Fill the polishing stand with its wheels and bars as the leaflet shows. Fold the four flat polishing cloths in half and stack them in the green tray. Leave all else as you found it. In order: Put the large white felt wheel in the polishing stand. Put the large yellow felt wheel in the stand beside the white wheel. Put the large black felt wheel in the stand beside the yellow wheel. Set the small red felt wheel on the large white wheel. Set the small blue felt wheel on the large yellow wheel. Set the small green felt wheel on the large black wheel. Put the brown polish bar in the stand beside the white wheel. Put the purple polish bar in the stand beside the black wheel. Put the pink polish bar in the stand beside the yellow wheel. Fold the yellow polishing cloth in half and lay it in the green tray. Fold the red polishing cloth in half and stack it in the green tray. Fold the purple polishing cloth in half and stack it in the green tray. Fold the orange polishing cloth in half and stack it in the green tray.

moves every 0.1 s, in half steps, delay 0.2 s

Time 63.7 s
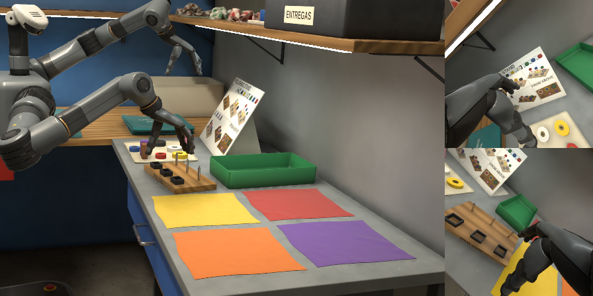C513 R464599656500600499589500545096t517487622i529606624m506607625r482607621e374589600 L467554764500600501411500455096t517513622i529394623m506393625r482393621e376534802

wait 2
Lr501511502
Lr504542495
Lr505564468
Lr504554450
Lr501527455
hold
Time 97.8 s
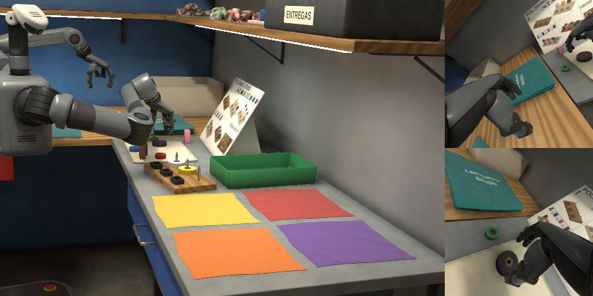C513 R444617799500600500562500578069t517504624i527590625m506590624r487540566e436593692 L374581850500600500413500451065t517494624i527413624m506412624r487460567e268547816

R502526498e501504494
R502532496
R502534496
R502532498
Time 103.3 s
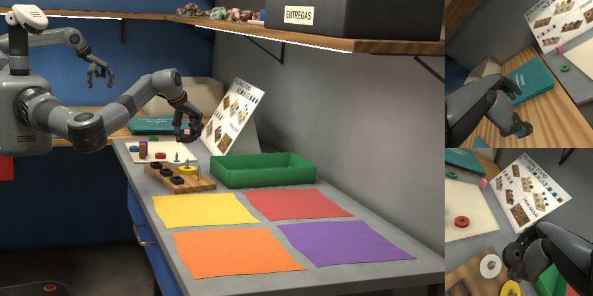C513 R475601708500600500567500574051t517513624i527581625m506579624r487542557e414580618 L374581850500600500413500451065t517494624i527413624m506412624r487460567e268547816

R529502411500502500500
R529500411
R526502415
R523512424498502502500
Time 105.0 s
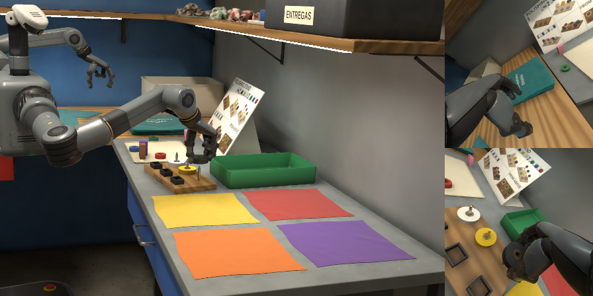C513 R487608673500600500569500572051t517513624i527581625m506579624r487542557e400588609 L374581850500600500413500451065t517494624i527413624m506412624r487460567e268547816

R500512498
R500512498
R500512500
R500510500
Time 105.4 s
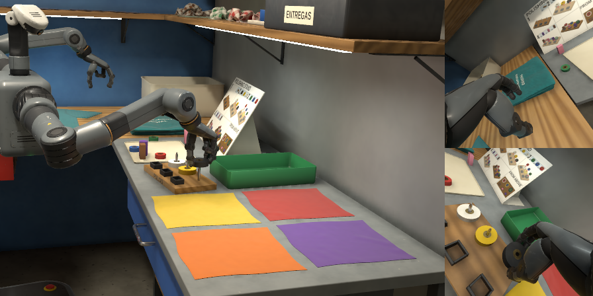C513 R487611672500600500569500572051t517513624i527581625m506579624r487542557e399588609 L374581850500600500413500451065t517494624i527413624m506412624r487460567e268547816

R500510500
R500510500
R500512500
R500512500
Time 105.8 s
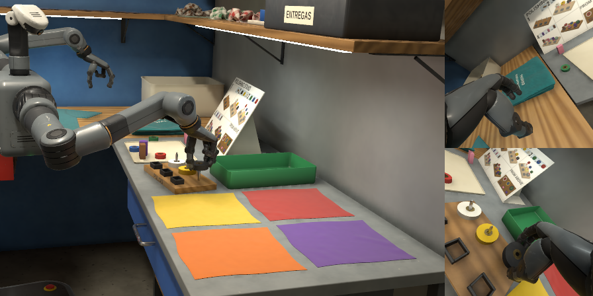C513 R487614673500600500569500572051t517513624i527581625m506579624r487542557e399589608 L374581850500600500413500451065t517494624i527413624m506412624r487460567e268547816

R500512500
R500512500
R500512500
R500510500
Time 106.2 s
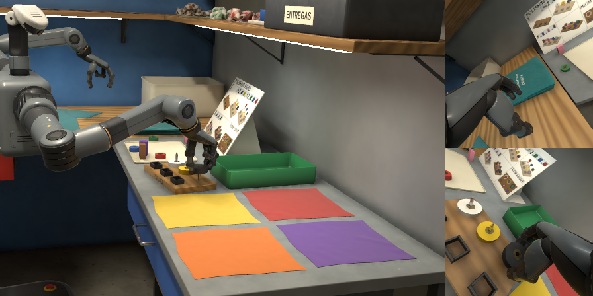C513 R487616673500600500569500572051t517513624i527581625m506579624r487542557e398590608 L374581850500600500413500451065t517494624i527413624m506412624r487460567e268547816

R500510500
R500510500
R500512500
R500512500
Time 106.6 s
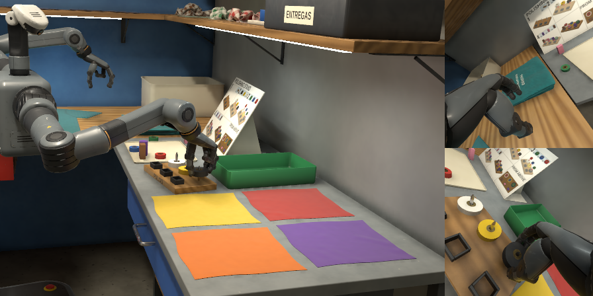C513 R487619673500600500569500572051t517513624i527581625m506579624r487542557e398591608 L374581850500600500413500451065t517494624i527413624m506412624r487460567e268547816

R500512500
R500510500
R500510500
R500510500
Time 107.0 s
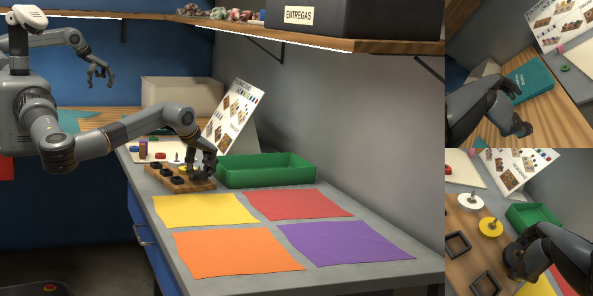C513 R487621673500600500569500572051t517513624i527581625m506579624r487542557e397592608 L374581850500600500413500451065t517494624i527413624m506412624r487460567e268547816

R500510500
R500508500
hold
hold
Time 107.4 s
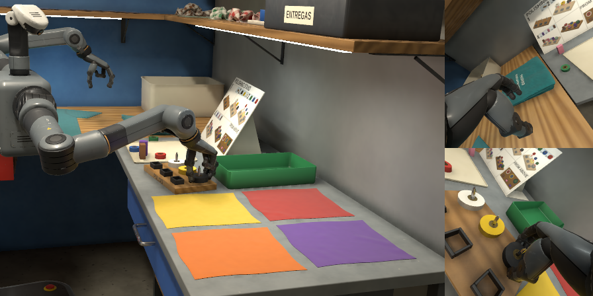C513 R487623673500600500569500572051t517513624i527581625m506579624r487542557e397593608 L374581850500600500413500451065t517494624i527413624m506412624r487460567e268547816

Rt500515498i500492499m500493499r500501500
Rt500507500i500496500m500497500
Rt500499500i500501500m500501500r500499500
Rr500499500
Rt500498500i500502500m500502500
Rt500498500i500502500m500502500
Rt500496500i500504500m500504500
Rt500494500i500505500m500506500r500499504
Rt500494500i500503500r500498506
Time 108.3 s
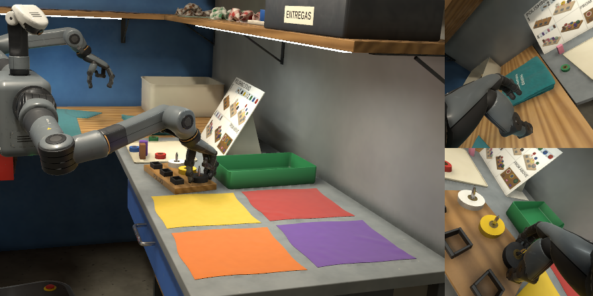C513 R487623673500600500569500572056t516511624i527584625m506582624r487542557e397593608 L374581850500600500413500451065t517494624i527413624m506412624r487460567e268547816

Rt501494500r500498506
Rr500500506
hold
hold
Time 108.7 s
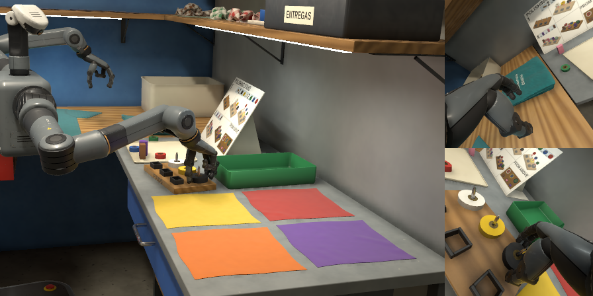C513 R487623673500600500569500572065t517505624i527587625m506587624r487540563e397593608 L374581850500600500413500451065t517494624i527413624m506412624r487460567e268547816

Rt500499500
Rt500501500i500499500m500499500r500500501
Rt500507500i500497500m500497500r500500499
R500488500t500513500i500494500m500494500r500500497
R500470500t500518499i499492500m500492499
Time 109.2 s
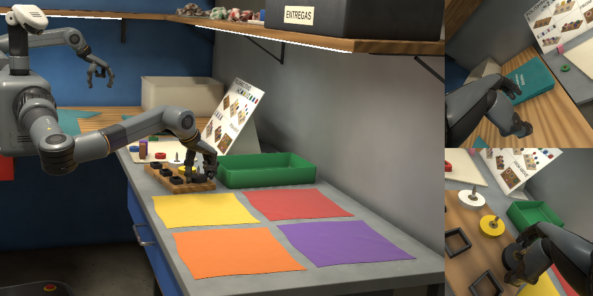C513 R487623673500600500569500572066t517504624i527587625m506587624r487541566e397593608 L374581850500600500413500451065t517494624i527413624m506412624r487460567e268547816

R500444502t500516499i499491500m500491499r500500497
R497424506t501515498i499491499m500492499r500500497
R491422521500496500500t500495500i500502500m500502501r500500504
R481436542500492500500
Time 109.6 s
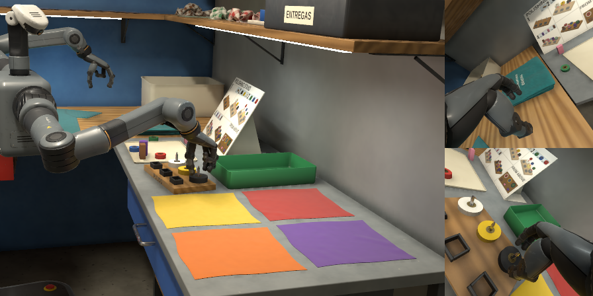C513 R487615673500600500569500572041t517520623i526578625m506578624r487541563e398591608 L374581849500600500413500451065t517494624i527413624m506412624r487460567e268547816

R481460540500492500500
hold
hold
hold
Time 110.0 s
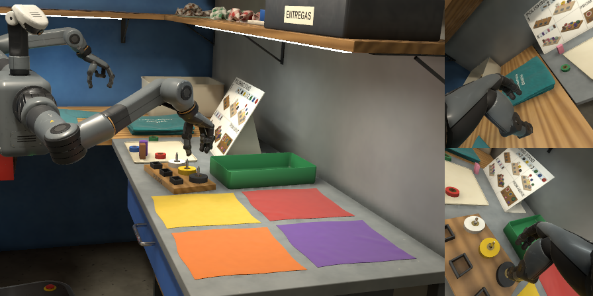C513 R484604680501600500566500575051t517513623i527581625m506581625r487541567e402586610 L374581850500600500413500451065t517494624i527413624m506412624r487460567e268547816

R492500517500498500500
R481498538500494500500
R473498561500490500500
R467498577500488500500
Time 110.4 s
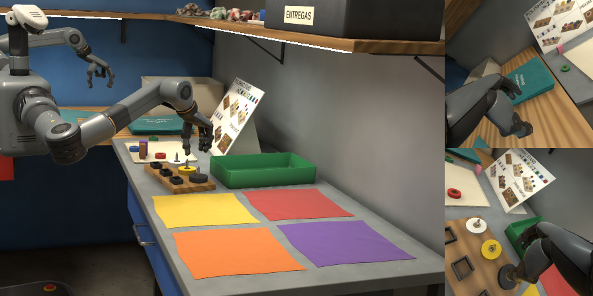C513 R483604681500600500566500575052t517513623i527581625m506581625r487541567e402586610 L374581849500600500413500451065t517494624i527413624m506412624r487460567e268547816

R462498582500486500500
R462498584500486500500
R462498584500486500500
R462498584502486500500
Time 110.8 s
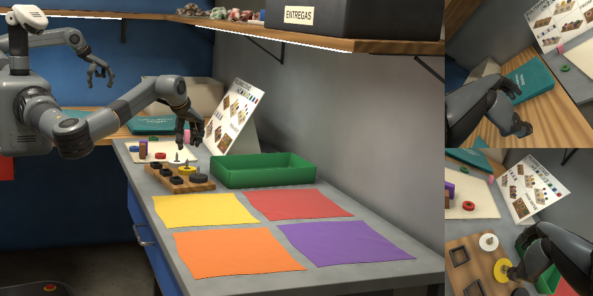C513 R475604698500600499558500582052t517513623i527581625m506581625r487541567e406583612 L374581850500600500413500451065t517494624i527413624m506412624r487460567e268547816

R462498584502486500500
R462498582502486500500
R462498582502488500500
R462500584502488500500
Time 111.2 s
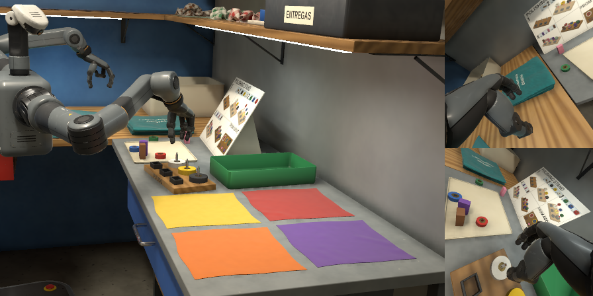C513 R467603716500600499549500587052t517513623i527581625m506581625r487541567e414581618 L374581850500600500413500451065t517494624i527413624m506412624r487460567e268547816

R462500584500486500500
R462500582500486500500
R462506582502486500500
R464516578502488500500
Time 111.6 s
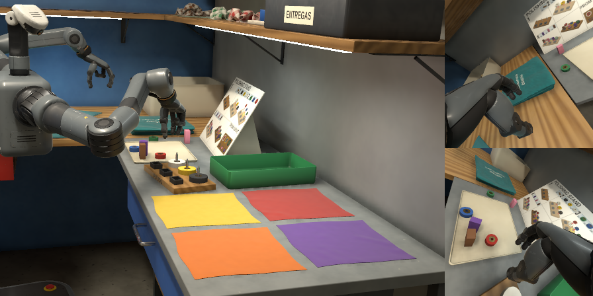C513 R458603734500600499540501592052t517513623i527581625m506581625r487541567e424585629 L374581850500600500413500451065t517494624i527413624m506412624r487460567e268547816

R473534561502492500500
R481548542502494500500
R489546523
R495536509
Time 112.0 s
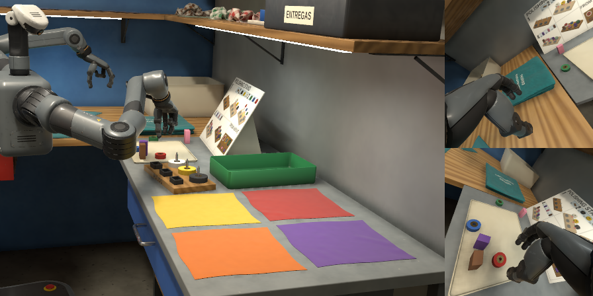C513 R451607748500600500533500594052t517513623i527581625m506581625r487541567e431590641 L374581850500600500413500451065t517494624i527413624m506412624r487460567e268547816

R498518502
hold
R500500500
hold
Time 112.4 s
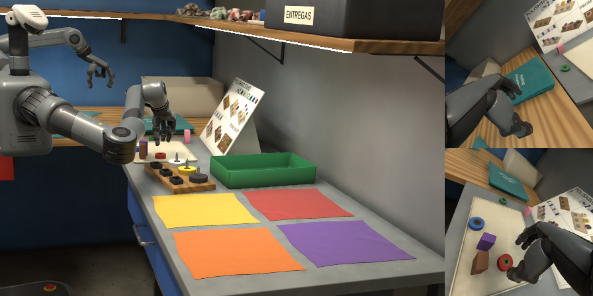C513 R450615751500600500532500595052t517513623i527581625m506581625r487541567e431594643 L374581850500600500413500451065t517494624i527413624m506412624r487460567e268547816

hold
R500508498
R500518498
R500530500498500500500
R500538502
R500544500
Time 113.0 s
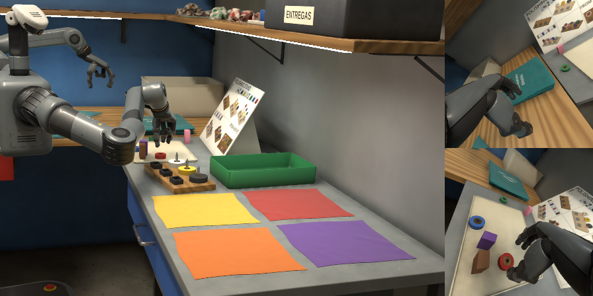C513 R450616751500600501532500595052t517513623i527581625m506581625r487541567e430595642 L374581850500600500413500451065t517494624i527413624m506412624r487460567e268547816

R500542500
R500530500500500498500
R500518500
R500508500
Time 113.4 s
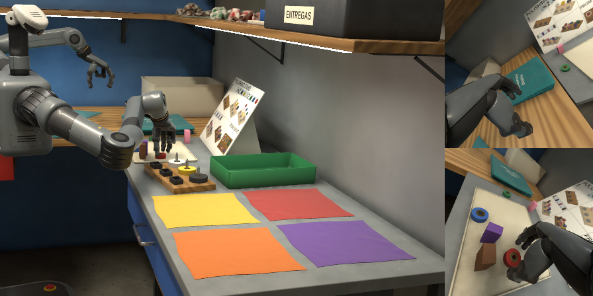C513 R450625751500600500532500595052t517513623i527581625m506581625r487541567e429598642 L374581850500600500413500451065t517494624i527413624m506412624r487460567e268547816

hold
hold
Rt500504500i500497500m500497500
Rt500506500i500495500m500495500
Rm500495500
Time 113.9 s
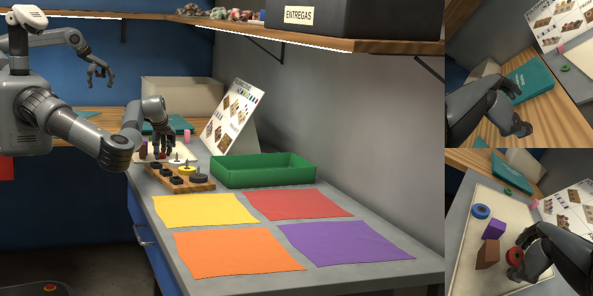C513 R450628751500600500532500595052t517513623i527581625m506581625r487541567e428599641 L374581850500600500413500451065t517494624i527413624m506412624r487460567e268547816

Rt500504500i500495500m500495500
Rt500504500i500495500m500495500
Ri500495500m500495500
Rt500503500i500495500m500495500
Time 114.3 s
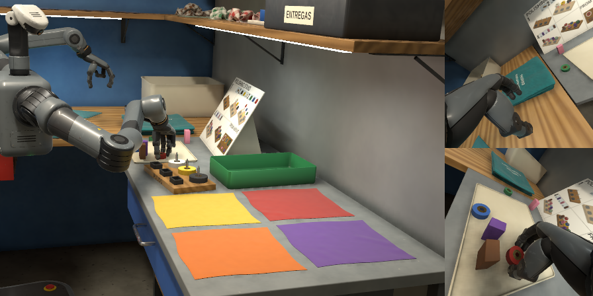C513 R450628751500600500532500595040t517518623i526575625m506575625r487541567e428599641 L374581850500600500413500451065t517494624i527413624m506412624r487460567e268547816

Rt500499500i500499500m500495500
Rm500495500
Ri500501500m500495500
Rt500503500i500498500m500499500
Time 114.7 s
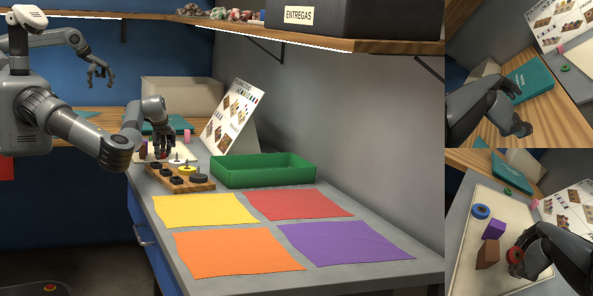C513 R450628751500600500532500595035t517519624i526572625m506569625r487541567e428599641 L374581850500600500413500451065t517494624i527413624m506412624r487460567e268547816

Rt500508499i500496499m500499499r500500498
Rt500510499i500495499m500499499r500500497
Rm500497498
Rt501509498i500495499m500496498r500500497
Rt501510498i500494499m500495498r500500497
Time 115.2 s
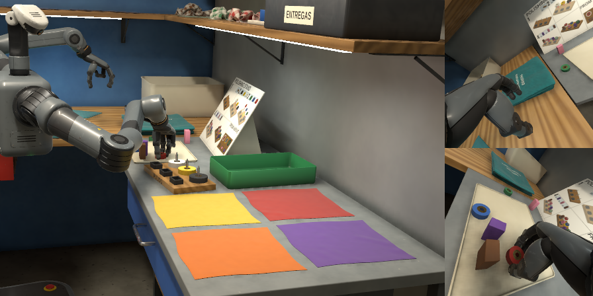C513 R450628751500600500532500595033t516520624i526571625m506568625r487541565e428599641 L374581850500600500413500451065t517494624i527413624m506412624r487460567e268547816

hold
Rt501511498i499493499m500495499r500500497
hold
hold
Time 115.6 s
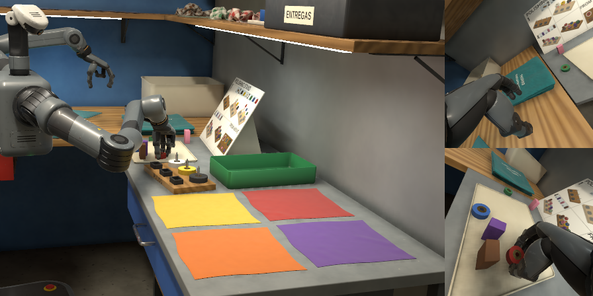C513 R450628751500600500532500595032t516521623i526571625m506567624r487541562e428599641 L374581850500600500413500451065t517494624i527413624m506412624r487460567e268547816

Rr500501497
hold
hold
hold
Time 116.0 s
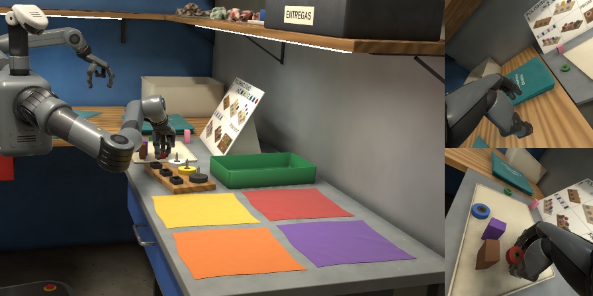C513 R450628751500600500532500595032t516521623i526571625m506567624r487541559e428599641 L374581850500600500413500451065t517494624i527413624m506412624r487460567e268547816

Rt502511498r500501499
hold
hold
R500482500
R500460500
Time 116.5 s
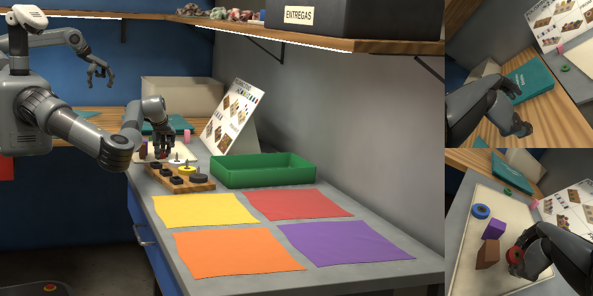C513 R450628751500600500532500595032t517521623i526571625m506567624r486543557e428599641 L374581850500600500413500451065t517494624i527413624m506412624r487460567e268547816

R500434498
R501418494500502500500
R509416479500504500500
R517426462500508502500
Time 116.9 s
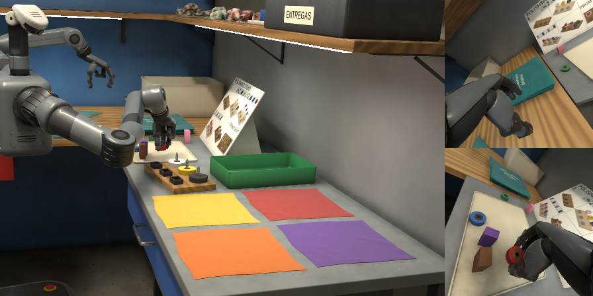C513 R450620751501600500532500595032t517521623i526571625m506567624r486543557e430596642 L374581850500600500413500451065t517494624i527413624m506412624r487460567e268547816

R523448440500512502500
R531470427500514500500
R534488419500514500500
R536496418500516500500t500511498
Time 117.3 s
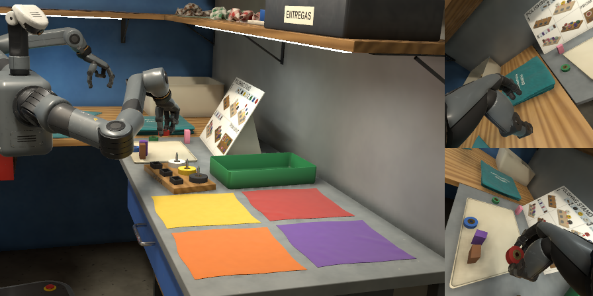C513 R454604741500600500539500592032t517521623i526571625m506567624r486543557e430589638 L374581850500600500413500451065t517494624i527413624m506412624r487460567e268547816

R536500418500516500500
R534502419500516500500e449468442
R531508425498514502500
R526514437498512502500
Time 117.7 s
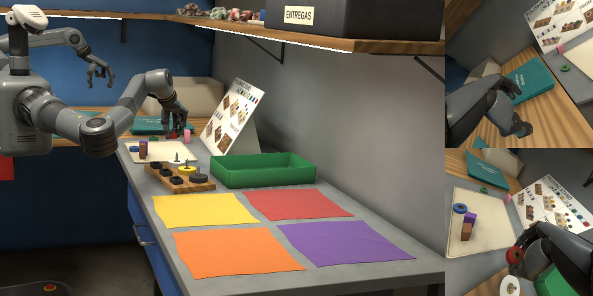C513 R462603724500600501549499587032t517521623i526571625m506567624r486543557e420584624 L374581850500600500413500451065t517494624i527413624m506412624r487460567e268547816

R517522460
R508526483500504500500
R503516494
R500506500
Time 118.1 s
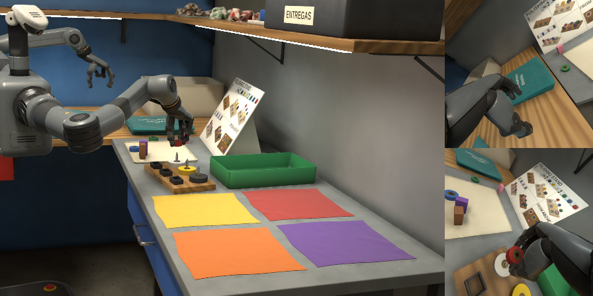C513 R467607712499600500555500583032t516521623i526571625m506567624r486543557e412580616 L374581850500600500413500451065t517494624i527413624m506412624r487460567e268547816

hold
hold
hold
R500504498
R500510498
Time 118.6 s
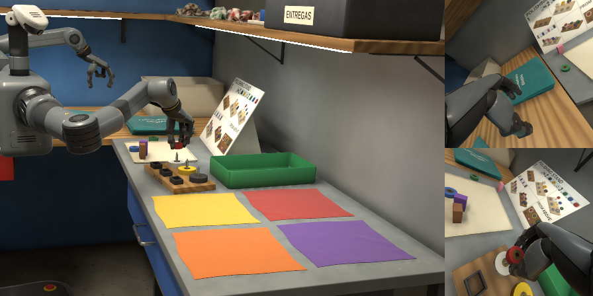C513 R467608712499600500556500583032t516521623i526571625m506567624r486543557e411581615 L374581850500600500413500451065t517494624i527413624m506412624r487460567e268547816

R500512500500500498500
R500512500
R500512498
R500510498
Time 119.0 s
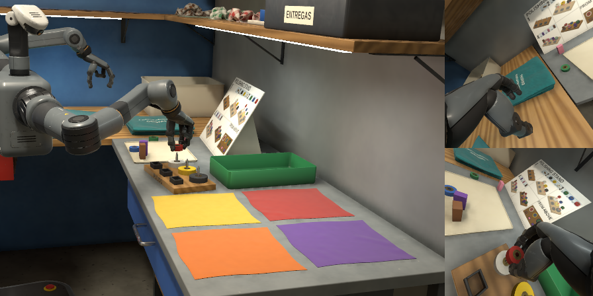C513 R467610712500600500556500583032t516521623i526571625m506567624r486543557e411581615 L374581850500600500413500451065t517494624i527413624m506412624r487460567e268547816

R500510500500498500500
R500512500
R500512500
R500512500
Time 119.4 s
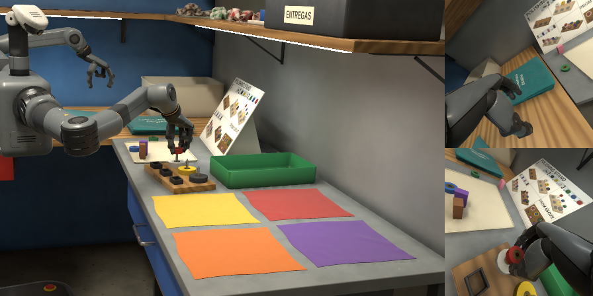C513 R467612712500600500555500583032t516521623i526571625m506567624r486543557e410582615 L374581850500600500413500451065t517494624i527413624m506412624r487460567e268547816

R500510500
R500510500
R500512500
R500512500
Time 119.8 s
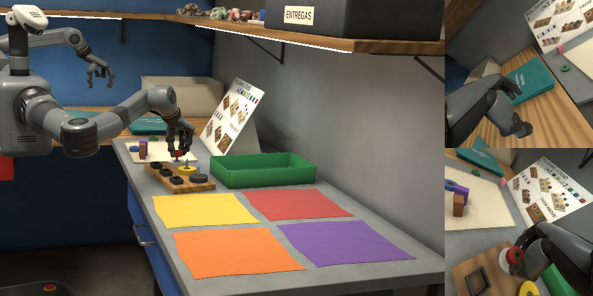C513 R467615712500600500555500583032t516521623i526571625m506567624r486543557e410583614 L374581850500600500413500451065t517494624i527413624m506412624r487460567e268547816

R500510500
R500510500
R500510500
R500510498
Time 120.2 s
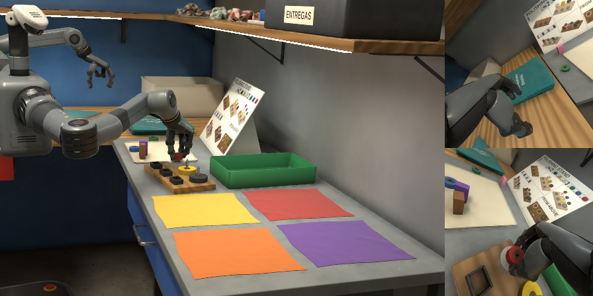C513 R467617712500600500555500583032t516521623i526571625m506567624r486543557e409584614 L374581850500600500413500451065t517494624i527413624m506412624r487460567e268547816

hold
R500502500
hold
hold
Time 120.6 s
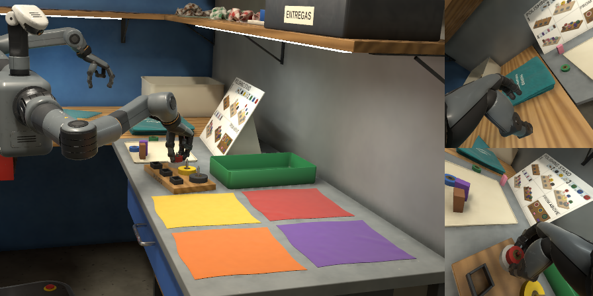C513 R467619711500600500555500583032t516521623i526571625m506567624r486543557e409584614 L374581850500600500413500451065t517494624i527413624m506412624r487460567e268547816

Rt501509499i500495499m500496499
Rt501503500i500498500m500499500
Rt500499500i500501500m500501500
Rt500499500m500501500
Rt500499500i500502500m500502500
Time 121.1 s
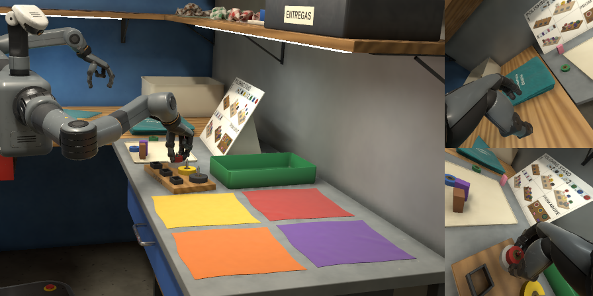C513 R467619712500600500555500583033t517520623i526571625m506567625r486543557e409584614 L374581850500600500413500451065t517494624i527413624m506412624r487460567e268547816

Rt500498500i500502500m500503500
Rt500495500i501506500m500507500r500500501
Rt500493500i501507500m500510500r500499505
Rt500496500r500497506
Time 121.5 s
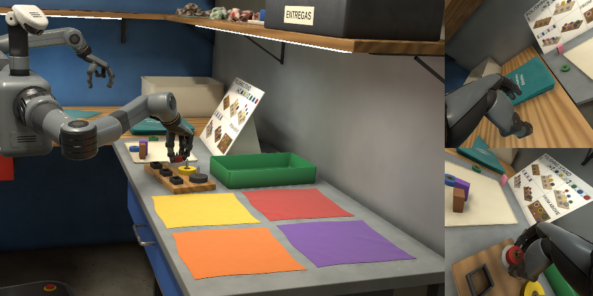C513 R467619712500600500555500583038t517518624i526574625m506570625r486543557e409584614 L374581850500600500413500451065t517494624i527413624m506412624r487460567e268547816

Rm500505500r500498507
Rr500499505
Rr500500504
hold
